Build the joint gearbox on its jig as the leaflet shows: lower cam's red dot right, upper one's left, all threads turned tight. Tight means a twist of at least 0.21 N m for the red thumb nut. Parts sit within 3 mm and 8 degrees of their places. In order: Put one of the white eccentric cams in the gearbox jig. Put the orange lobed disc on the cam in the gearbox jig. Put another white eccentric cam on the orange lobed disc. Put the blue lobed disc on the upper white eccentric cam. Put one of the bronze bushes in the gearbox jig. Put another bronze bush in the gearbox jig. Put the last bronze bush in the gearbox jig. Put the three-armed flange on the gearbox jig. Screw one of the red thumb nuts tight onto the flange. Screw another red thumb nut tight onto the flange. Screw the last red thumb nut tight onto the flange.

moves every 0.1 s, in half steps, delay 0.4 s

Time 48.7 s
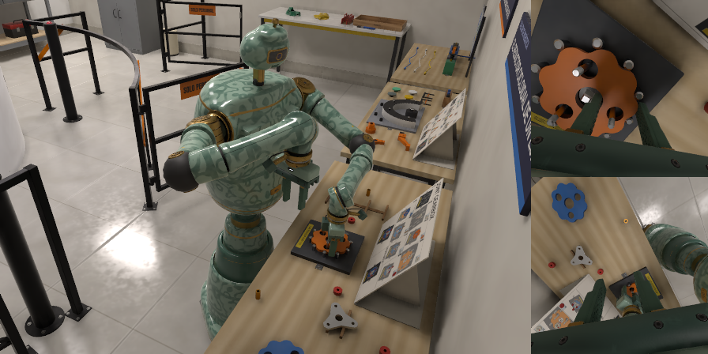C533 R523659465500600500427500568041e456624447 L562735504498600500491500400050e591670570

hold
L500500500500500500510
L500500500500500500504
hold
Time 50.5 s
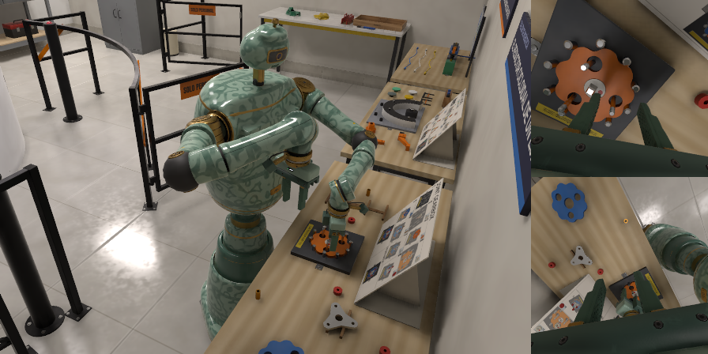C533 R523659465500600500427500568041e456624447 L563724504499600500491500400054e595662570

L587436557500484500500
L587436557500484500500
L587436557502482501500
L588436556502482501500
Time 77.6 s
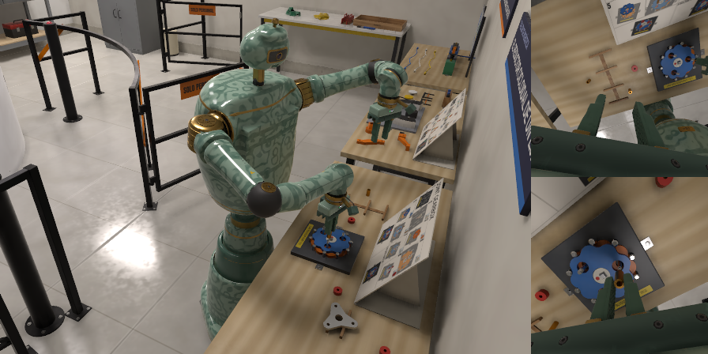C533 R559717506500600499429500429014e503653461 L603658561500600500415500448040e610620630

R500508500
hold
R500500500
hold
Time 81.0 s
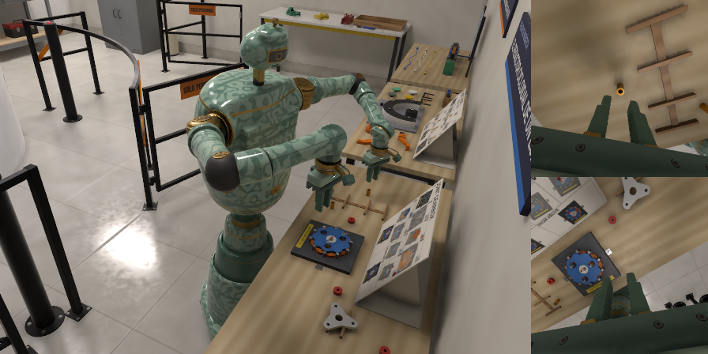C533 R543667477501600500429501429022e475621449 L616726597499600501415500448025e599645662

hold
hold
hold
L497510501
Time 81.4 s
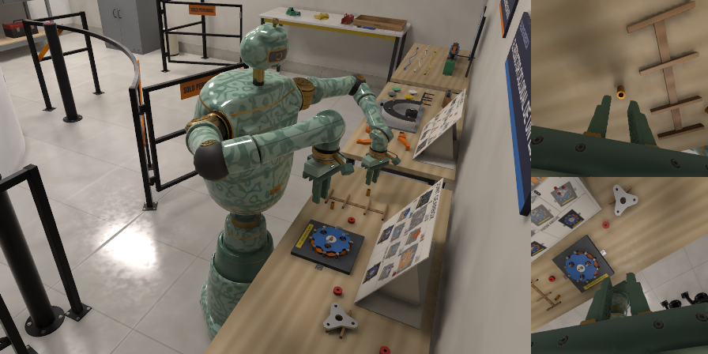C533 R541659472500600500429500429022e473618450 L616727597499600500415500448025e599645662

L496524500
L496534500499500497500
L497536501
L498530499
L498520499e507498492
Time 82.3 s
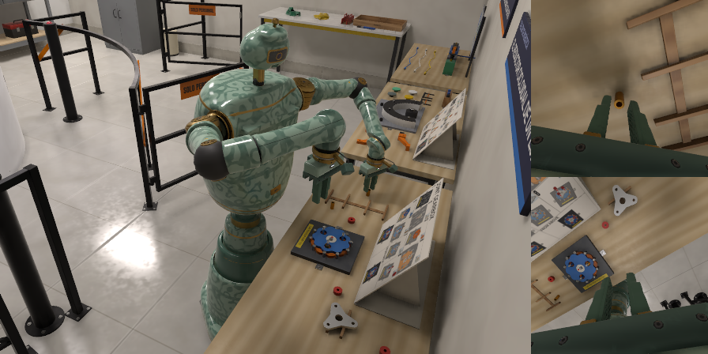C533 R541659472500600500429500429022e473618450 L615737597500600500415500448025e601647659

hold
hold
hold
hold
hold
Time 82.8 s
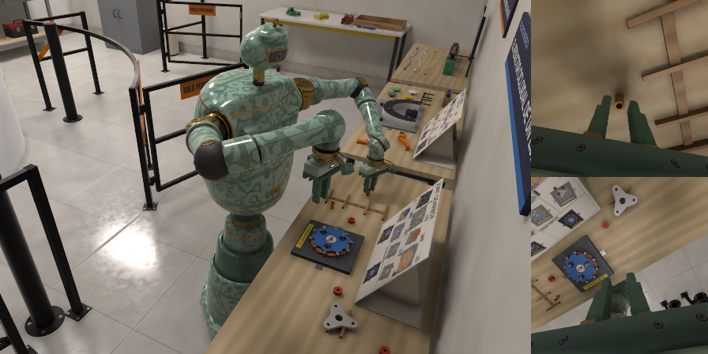C533 R541659472500600500429500429022e473618450 L615737597501600500415500448013e601647659

L500486500
L500472500
L498448499
L494428494
L483418472
L472424443
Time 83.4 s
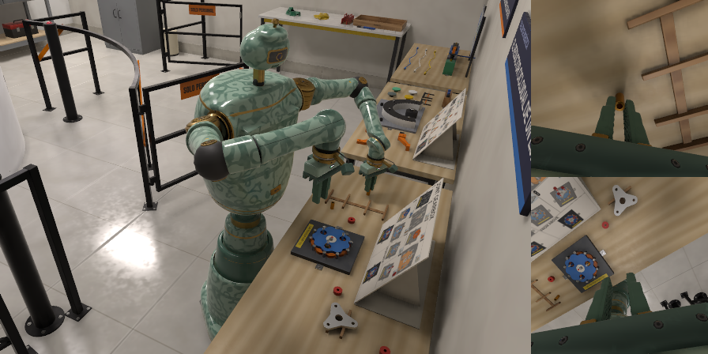C533 R541659472500600500429500429022e473618450 L615734597501600500415501448013e600646660

L460452416
L451482399
L446498392
L446502392
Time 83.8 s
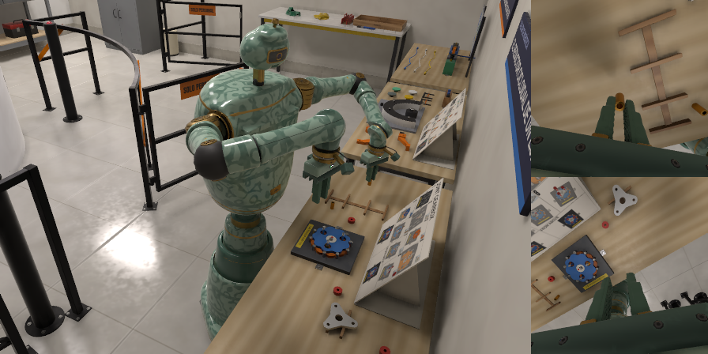C533 R541659472500600500429500429022e473618450 L612718591501600500415501448013e601643659

L446502395e532508385
L446502395
L446502392
L446502392
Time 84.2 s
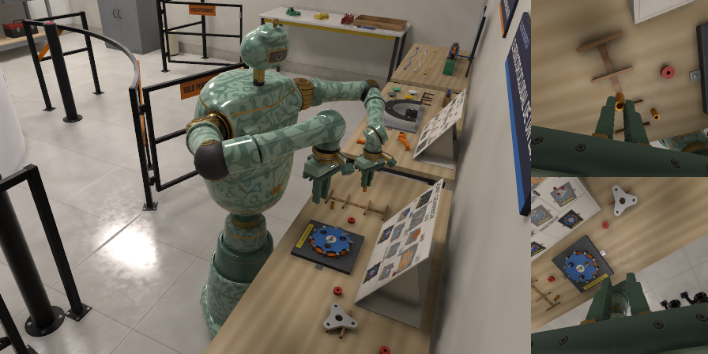C533 R541659472500600500429500429022e473618450 L600716568501600501415501448013e611645637

L447502393
L447502393
L449500398
L453500408
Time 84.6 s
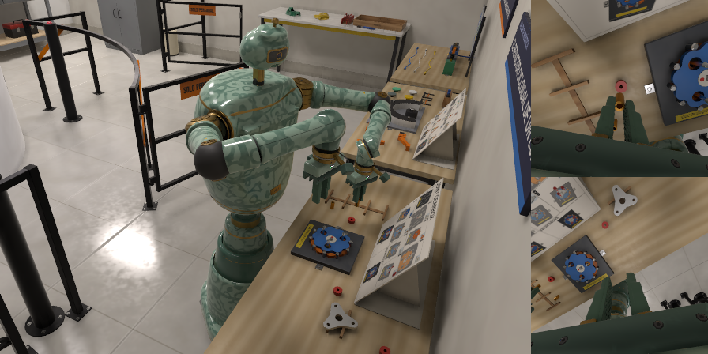C533 R541660472500600500429500429022e473618450 L588716544500600501415501448013e613648610

R499498502 L467502431
L480500457
L490500481
hold
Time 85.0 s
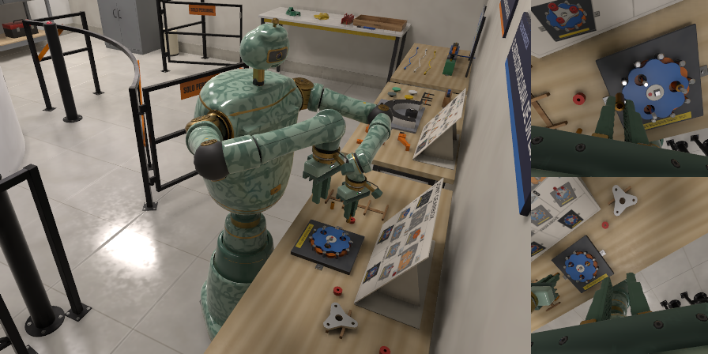C533 R541659472500600500429500429022e473618450 L577717522500600501415501448013e607650586

hold
hold
L502512501
L502524501
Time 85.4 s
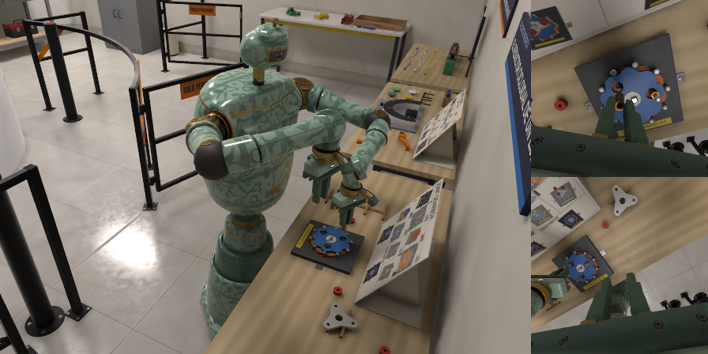C533 R541659472500600500429500429022e473618450 L574717516501600500415501448013e604651580

L502522501
L500516500
L499510502
hold
hold
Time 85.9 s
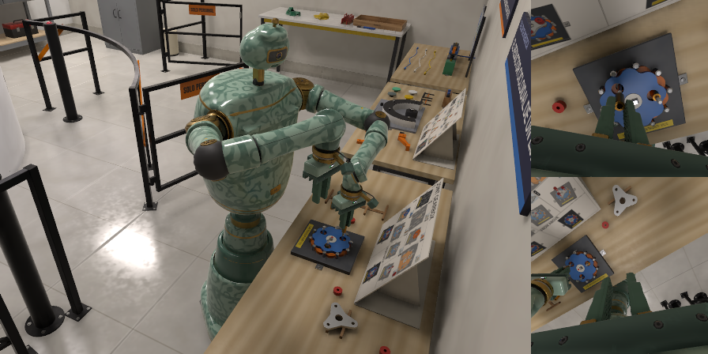C533 R541659472500600500429500429022e473618450 L574721516500600500415500448013e604653580

hold
L500514500
L500530500
L500536500
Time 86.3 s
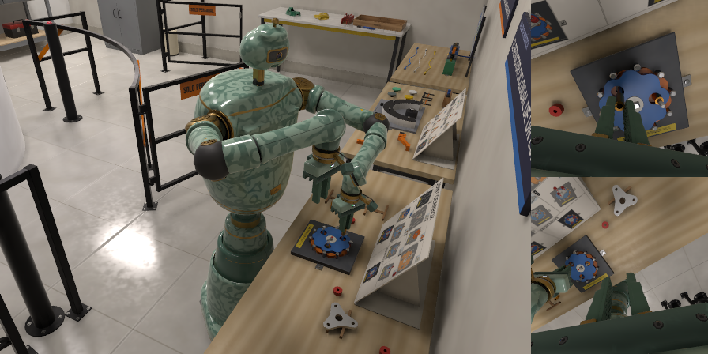C533 R541659472500600500429500429022e473618450 L574722516501600500415500448013e604654581

L500534500
L500528500
L500524500
L500514500
hold
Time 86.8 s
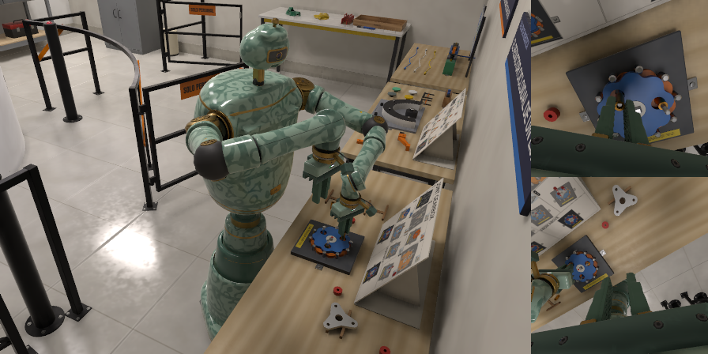C533 R541659472500600500429500429022e473618450 L574729516500600500415500448013e603658580

hold
L499500502498500499510
L499500502500500500508
hold
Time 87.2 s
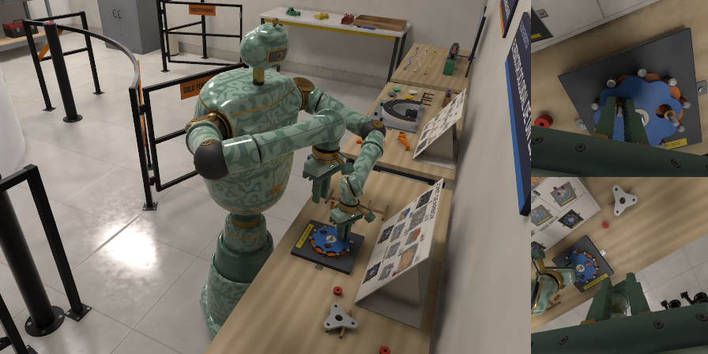C533 R541659472500600500429500429022e473618450 L574733516500600500415500448013e602660580

hold
hold
hold
L500500500
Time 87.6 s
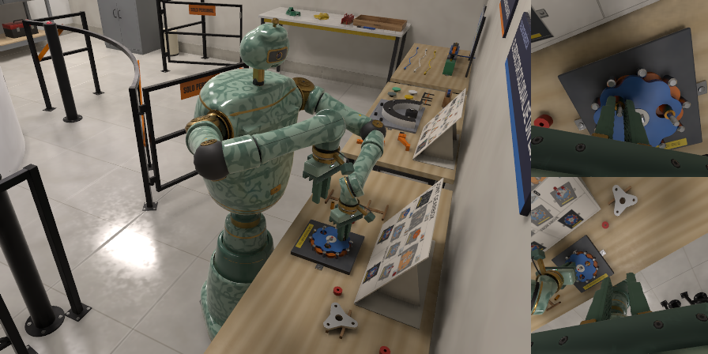C533 R541659472500600500429500429022e473618450 L574733516501600500415500448013e602660580

hold
L500492500
L500480500
L499460502
L498436503
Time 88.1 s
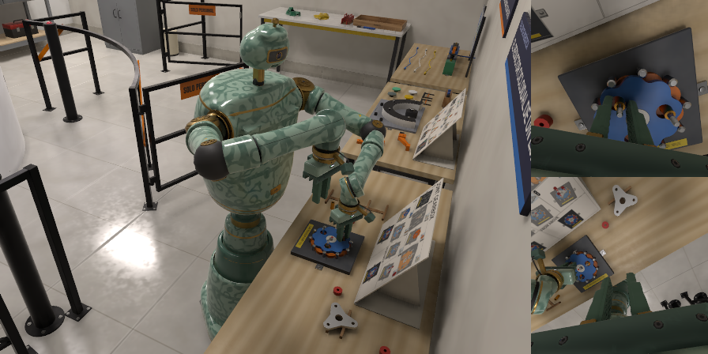C533 R541659472500600500429500429022e473618450 L574733516500600500415500448021e602660580

L506428517
L517436544
L523456554
L519478545
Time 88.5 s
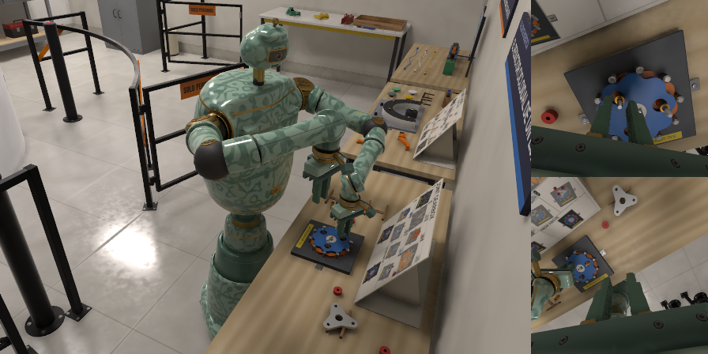C533 R541659472500600500429500429022e473618450 L574725516501600500415500448021e604655581

L511492526
L503498511
hold
hold
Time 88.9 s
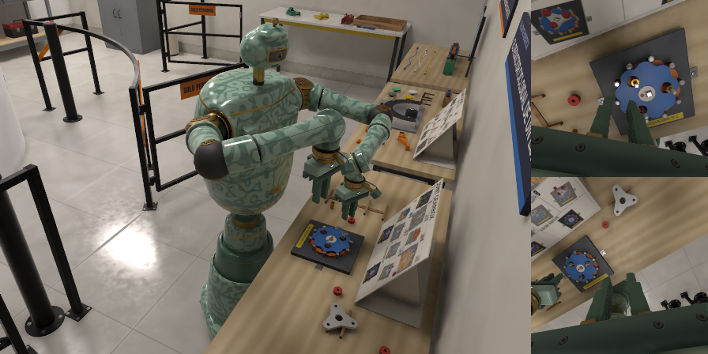C533 R541659472500600500429500429022e473618450 L578715526501600499415500448021e609648590

hold
B500499503
B500496511
B500491524
B500486537
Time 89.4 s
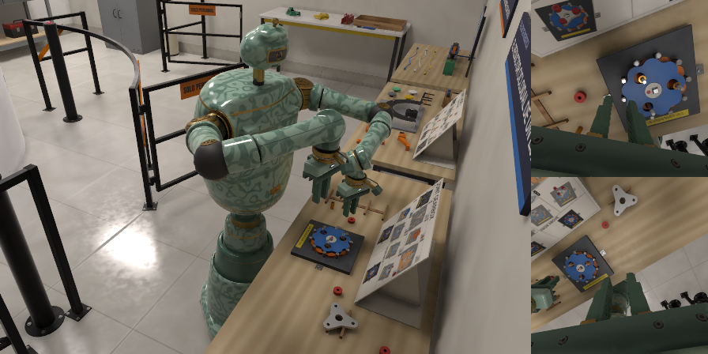C533 R541659472500600500429500429022e473618450 L579714527500600500415500448021e609648591

B500482548
B501478557
B501475564
B501474570
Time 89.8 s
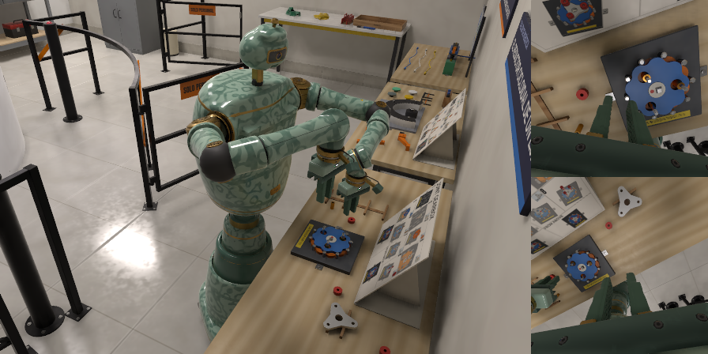C533 R546659473500600500434500424022e480618446 L580714531500600500419500442021e606648597

B501473574
B501472575
B501472573
B501473569
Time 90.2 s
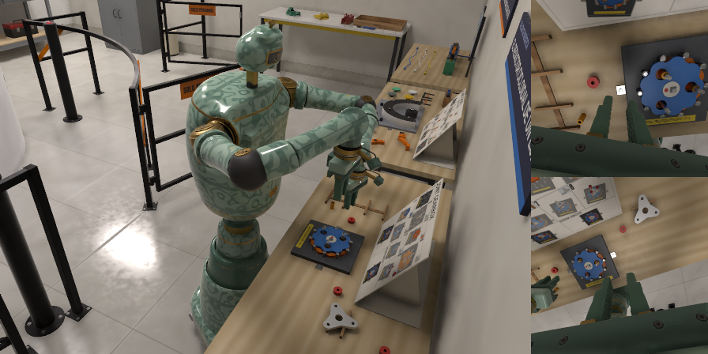C533 R558659478500600500450500413022e499618439 L581714541500600500431500427021e594648611

B501476562
B501479555
B501483545
B500487533
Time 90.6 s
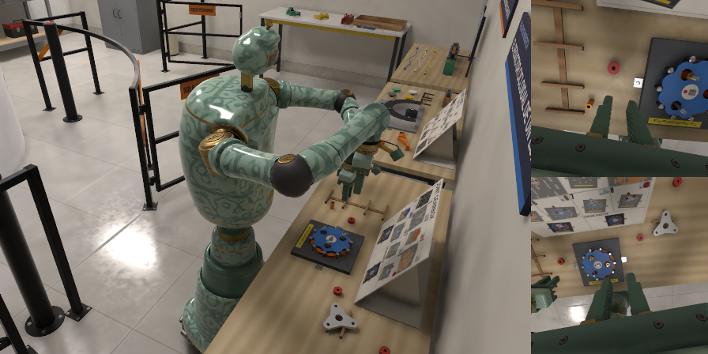C533 R572659486500600500471500404022e523618435 L580714553500600500449500414021e576648624

B500492521
B500497509
hold
hold
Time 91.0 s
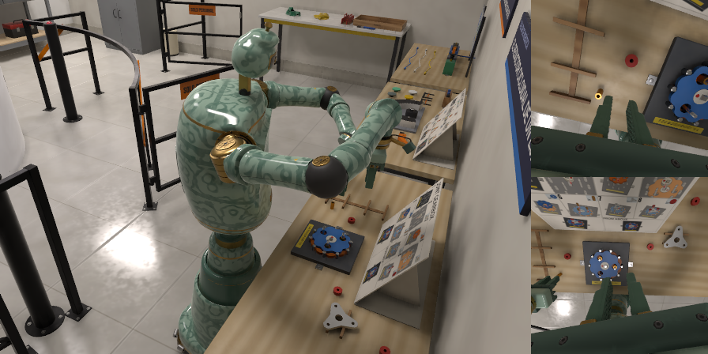C533 R580659493500600500485500401022e538618435 L578715560500600500462500407021e564648630

hold
hold
L498510508500500500504
L494524519
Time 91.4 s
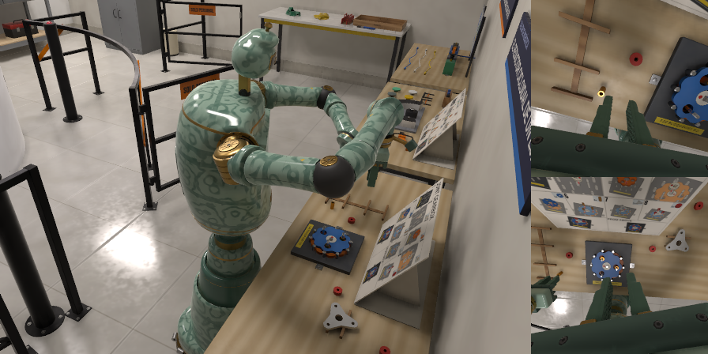C533 R580659494500600500486500401022e540618435 L577714561500600500464500407021e563648631

L491542532
L490554538
L489546533
L492530523
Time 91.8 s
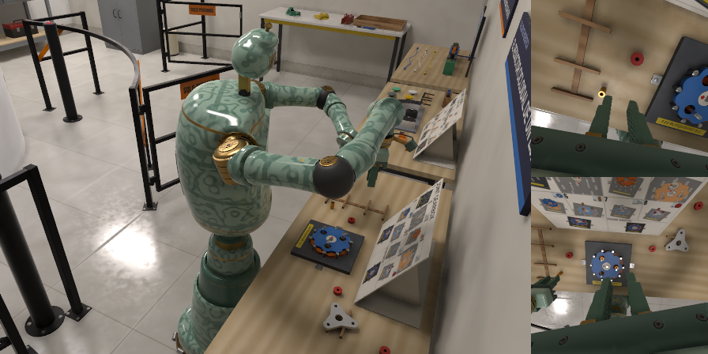C533 R580659494500600500486500401022e540618435 L577717563500600500464500407025e562650632

L498514512
hold
hold
hold
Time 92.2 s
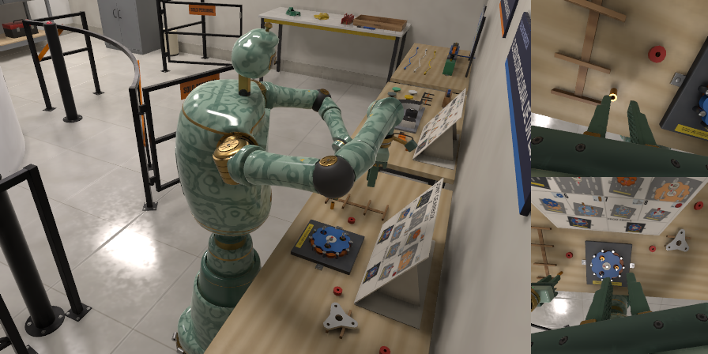C533 R580659494500600500486500401022e540618435 L575727570500600500464500407025e559655638

L496510503
L492524507
L491534509
L493536508
L495530504
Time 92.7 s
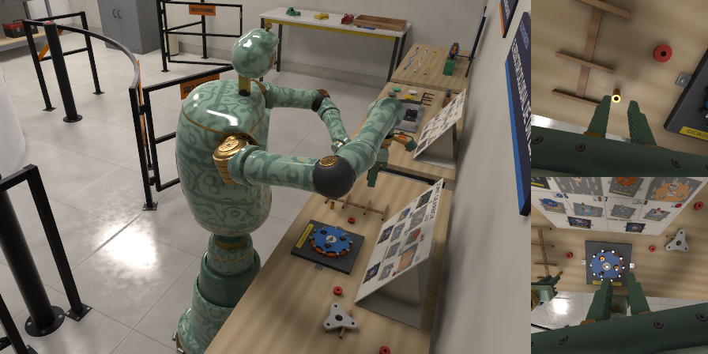C533 R580659494500600500486500401022e540618435 L575728571500600500464500407025e559655638

L499520502
L498510499
hold
hold
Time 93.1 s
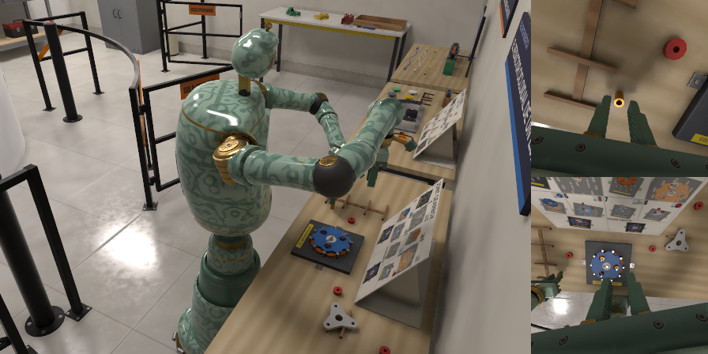C533 R580659494500600500486500401022e540618435 L574736572500600500464500407025e557660639

L500498500499500502474
hold
hold
hold
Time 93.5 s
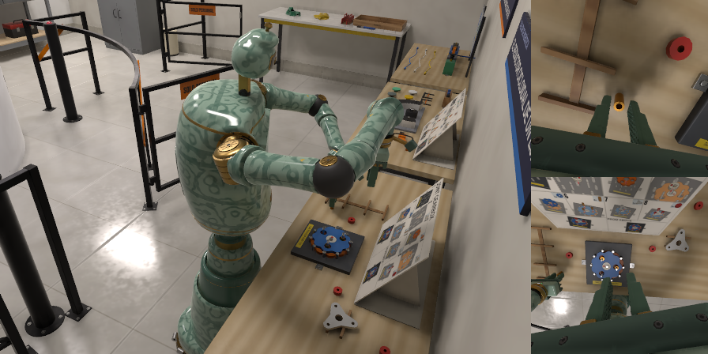C533 R580659494500600500486500401022e540618435 L573737572500600500464500407025e557660639

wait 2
L500488500
L500472500
L498448499
L496428495
L488418468500500500500
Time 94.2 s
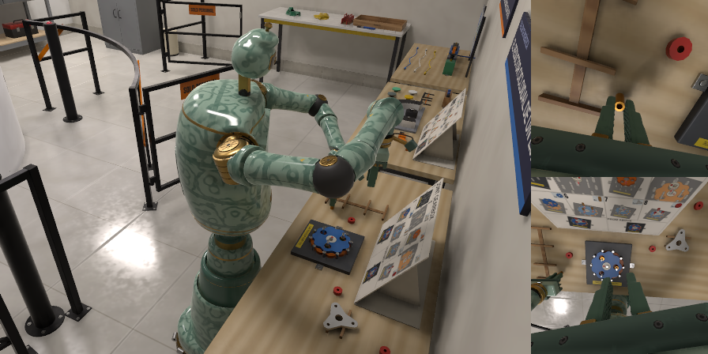C533 R580659494500600500486500401022e540618435 L574736572499600500464500407014e557660639

L480422436
L473454409
L467486390
L464500384
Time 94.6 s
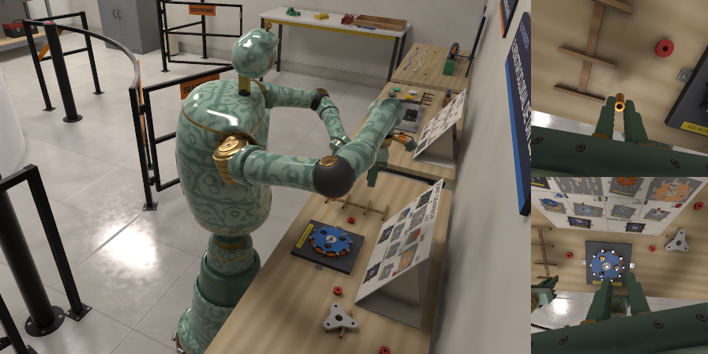C533 R580659494500600500486500401022e540618435 L573722569500600499464499407014e559652639

L464502384
L465504389
L468504397
L476502423
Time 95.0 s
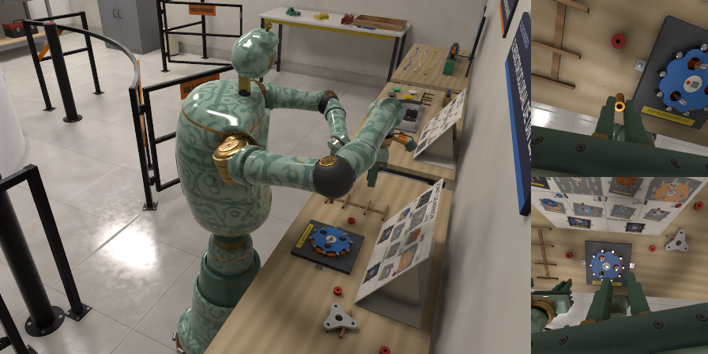C533 R580659494500600500486500401022e540618435 L566716547499600501464500407014e566652618

L485500453
L493500480
hold
L500500500
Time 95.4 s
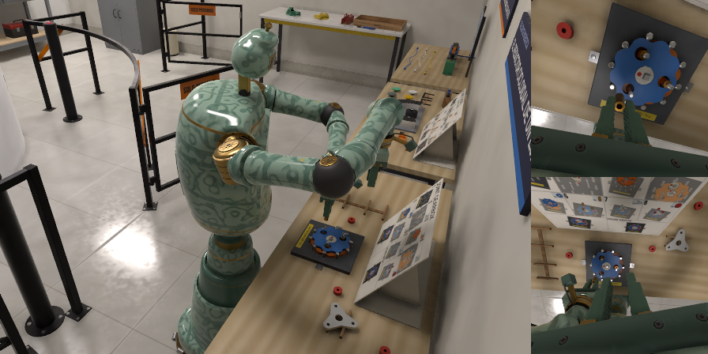C533 R580659494500600500486500401022e540618435 L559717525500600501464500407014e566654596

hold
L499502502
L499512506503500499500
L500524509
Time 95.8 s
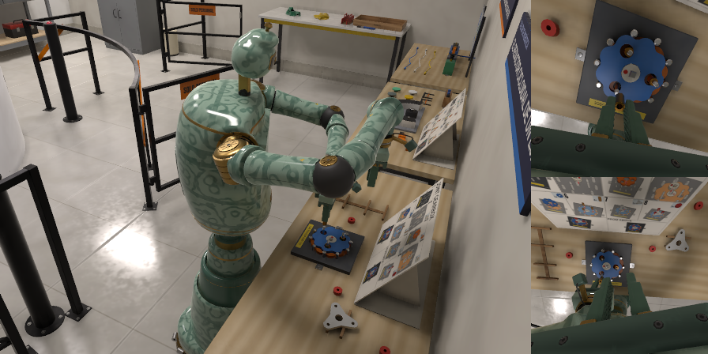C533 R580659494500600500486500401022e540618435 L558717522500600500464500407014e565654594

L499524506501500498500
L501518503
L500510500
hold
hold
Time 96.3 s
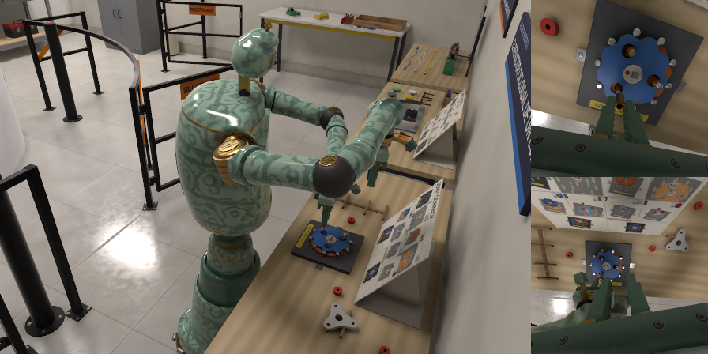C533 R580659494500600500486500401022e540618435 L558721524500600501464501407014e565656594

hold
L500514500
L500530500
L498536499
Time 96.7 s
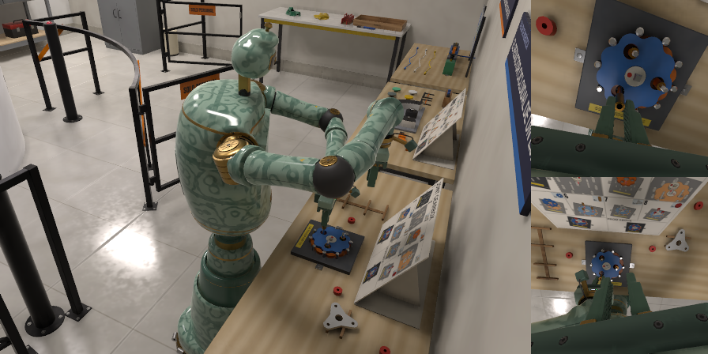C533 R580659494500600500486500401022e540618435 L558723524501600501464501407014e565657594

L498534499
L500528500
L500524500
L500516500
hold
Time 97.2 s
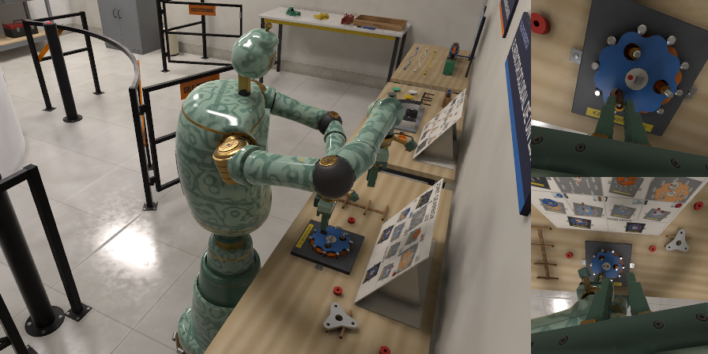C533 R580659494500600500486500401022e540618435 L558729524500600501464501407014e564661594

hold
R494510490500498500540 L500502500500500500510
R490524476500498500540 L500500500500500500508
R483544456500496500540 L498486499
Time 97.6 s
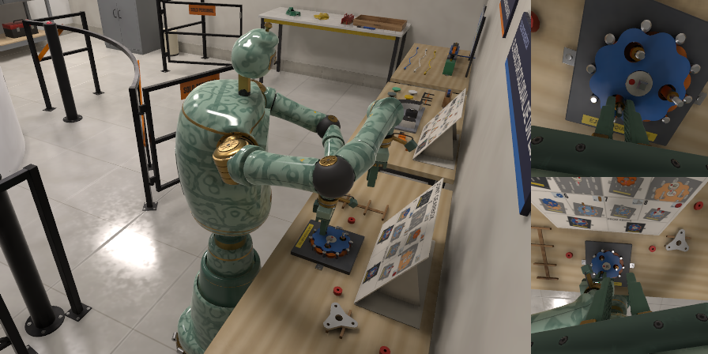C533 R580659494500600500486500401022e540618435 L558733524500600501464501407014e563663593

R474562440500494500534 L497464501
R469572428500494500500 L500434504
R468576425500492500500 L500410512499500502500
R468578425498492499500 L507404541
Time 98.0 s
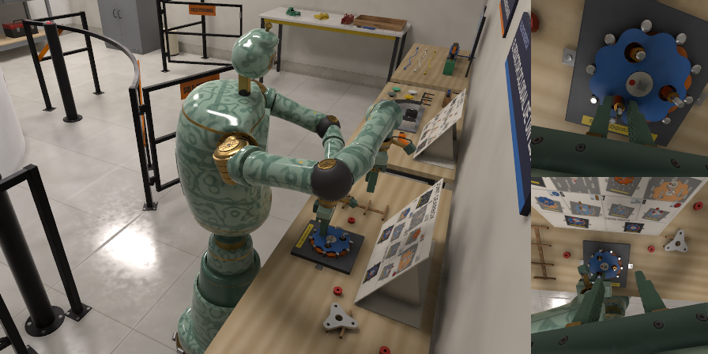C533 R579663491500600500487500401070e536621431 L558733524500600501463501407022e563662593

R468578425498492499500 L515410572e512450578
R468578425500492500500 L519418593500500500500
R468578425500492500500 L522426601
R468578423498494499500 L522428601
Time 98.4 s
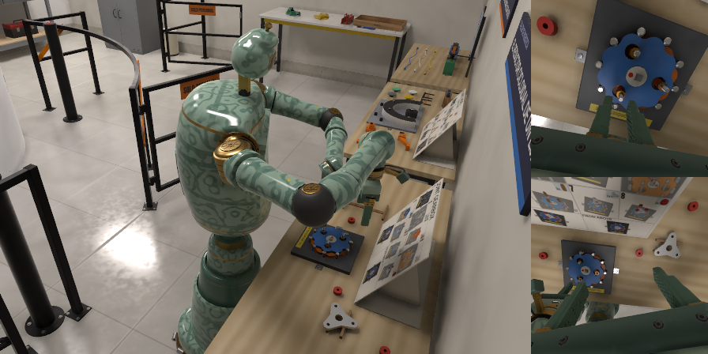C533 R572680475500600500493500400094e523631418 L558717526500600500464500407022e566652599

R468580423498494499500 L521428603
R468580425499492502500 L521428603
R470580431499492502500 L521428603
R478584444498494499500 L521426603
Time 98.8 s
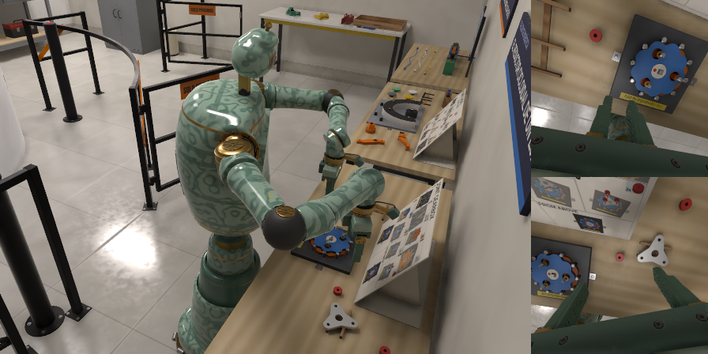C533 R565698458500600501499501400094e507638411 L563700546501600499464500407022e566641621

R485586462 L522426601
R491568479 L523428602
R497542494 L521428603
R500518500 L520430600
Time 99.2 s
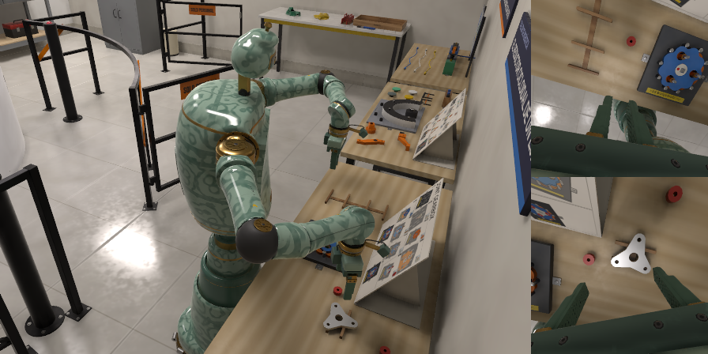C533 R558716442499600500505500400094e497643408 L568684568501600499464500407022e558630643

R501504503 L519436590
L513452567
L508468543
L504484521
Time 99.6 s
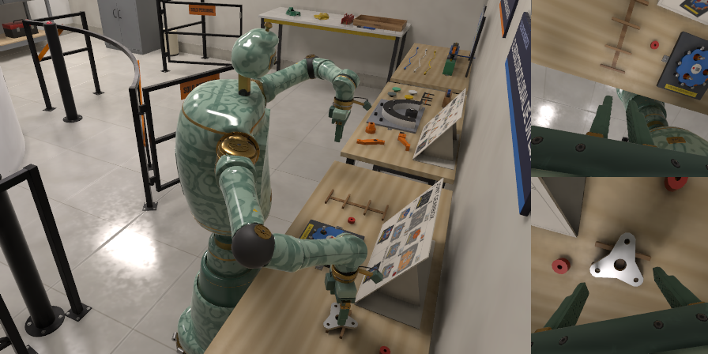C533 R557729438500600500506500400094e498645408 L574668590501600500464500407022e545622658

hold
hold
L500500500500500500500
R500500500
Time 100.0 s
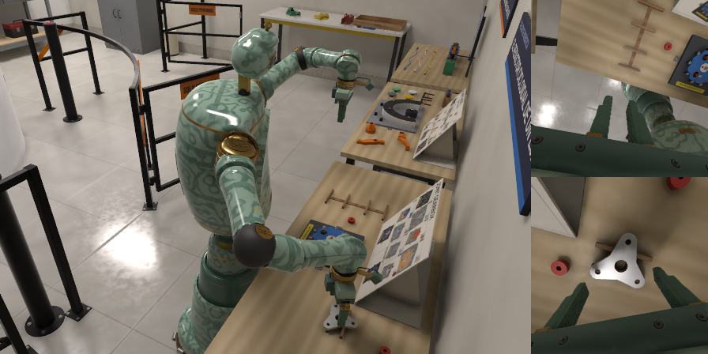C533 R557729438500600500506500400094e498645408 L576659603500600500464500407022e539619663

R504510505500498500500
R507522508500496500500
R508532511500496500500
R508536511
R504530505 L499498502
